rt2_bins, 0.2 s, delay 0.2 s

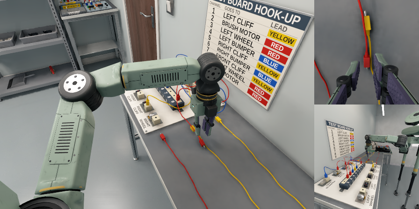R 733 61 70, -3 -6 -100, 92 -39 0, 22. Base. Camera 337 -190 593, 46 59 -66, 77 -64 -4

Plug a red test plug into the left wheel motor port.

0 128 128 119 128 128 128 208 128 128 128
